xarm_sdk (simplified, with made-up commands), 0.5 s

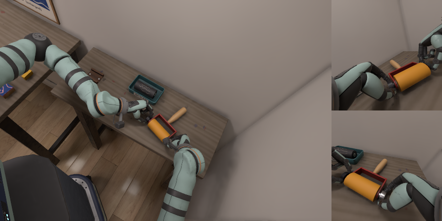R 584 11 845, -33 42 -84, 93 29 -22, 9, tips 13 23 104, 13 54 105, 6 36 57. L 545 131 847, 33 -41 -85, -93 -29 -22, 10, tips 14 -23 104, 14 -54 105, 5 -37 57. Base. Camera 348 -158 1616, 32 34 -89, 89 -44 15
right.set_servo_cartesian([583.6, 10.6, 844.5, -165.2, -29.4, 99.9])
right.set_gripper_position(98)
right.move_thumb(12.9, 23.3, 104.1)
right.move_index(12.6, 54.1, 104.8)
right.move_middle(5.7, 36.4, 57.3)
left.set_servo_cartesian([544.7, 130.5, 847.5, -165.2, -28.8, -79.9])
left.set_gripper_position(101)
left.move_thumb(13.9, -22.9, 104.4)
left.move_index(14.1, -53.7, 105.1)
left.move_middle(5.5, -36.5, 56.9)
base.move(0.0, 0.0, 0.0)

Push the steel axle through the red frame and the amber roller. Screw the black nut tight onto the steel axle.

right.set_servo_cartesian([585.5, 11.3, 845.4, -142.5, -24.9, 89.9])
right.set_gripper_position(135)
right.move_thumb(12.6, 20.4, 104.3)
right.move_index(12.5, 57.3, 105.1)
right.move_middle(5.7, 36.4, 58.3)
left.set_servo_cartesian([543.3, 130.8, 845.0, -142.3, -24.7, -90.0])
left.set_gripper_position(140)
left.move_thumb(13.8, -20.7, 104.3)
left.move_index(13.4, -56.3, 105.4)
left.move_middle(5.5, -36.5, 57.9)
base.move(0.0, 0.1, 0.0)
